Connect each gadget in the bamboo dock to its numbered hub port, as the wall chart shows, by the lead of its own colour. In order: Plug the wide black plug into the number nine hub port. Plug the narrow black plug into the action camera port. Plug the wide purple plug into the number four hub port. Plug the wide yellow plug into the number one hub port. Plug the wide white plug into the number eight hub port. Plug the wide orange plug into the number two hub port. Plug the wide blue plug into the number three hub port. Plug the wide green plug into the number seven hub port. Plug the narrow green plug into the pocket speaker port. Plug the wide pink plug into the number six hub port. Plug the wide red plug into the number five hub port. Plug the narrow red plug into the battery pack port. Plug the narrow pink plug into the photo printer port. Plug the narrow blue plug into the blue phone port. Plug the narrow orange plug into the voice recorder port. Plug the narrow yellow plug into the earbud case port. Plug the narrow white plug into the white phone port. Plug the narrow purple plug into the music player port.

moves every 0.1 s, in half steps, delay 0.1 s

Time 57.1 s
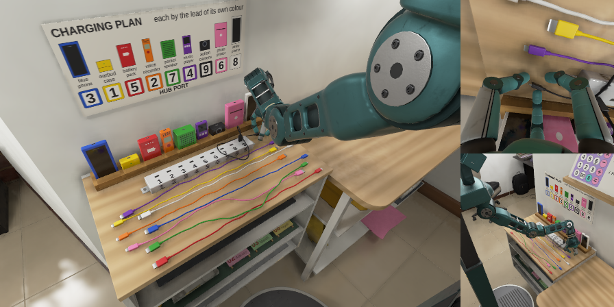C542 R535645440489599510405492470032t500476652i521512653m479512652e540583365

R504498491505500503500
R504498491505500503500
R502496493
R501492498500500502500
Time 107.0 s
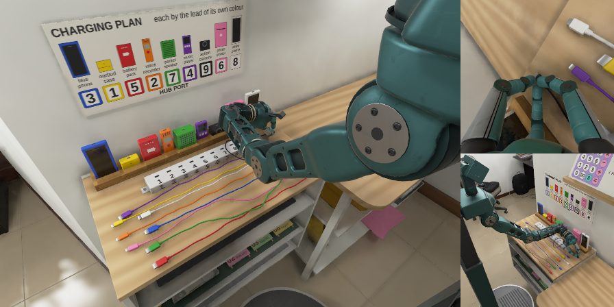C542 R544644447552576539438565455006t500488652i507504651m489506653e530602357

R505512503
Ri514508506
Ri514508506
Ri514508506
Ri515509507
hold
Ri516509507
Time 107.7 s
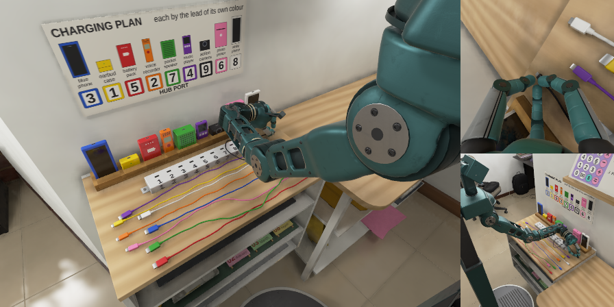C542 R544643447552576539438565455008t500487652i509505651m489506653e530602357

hold
R506514500498500499500i516509507
R504512501493500496500i517510507
R502512501485500491500
R503510503483500490500
R502508501485500489500i518510507
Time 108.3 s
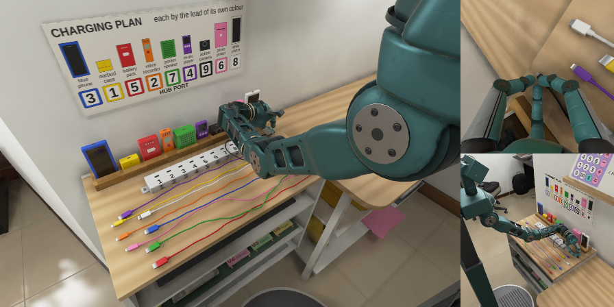C542 R544643447554576535441565452008t500487652i510506651m489506653e529600359

R504506499490500494500
hold
hold
Ri498499499
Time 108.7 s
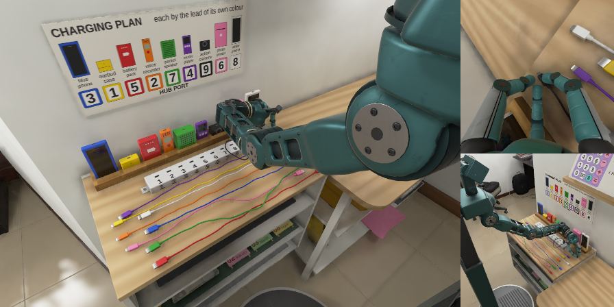C542 R544644447558576530444564447017t500487652i521512657m489506653e527597362

Ri495497499
Ri493496498
R500502502i492495497
Ri493496497
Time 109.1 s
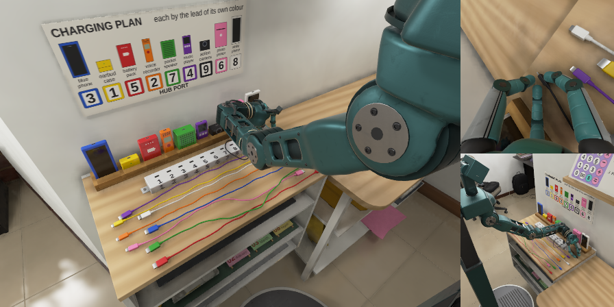C542 R544644447558576530444564447015t500487652i518511656m489506653e527597362

hold
hold
Ri498499499
R500498500
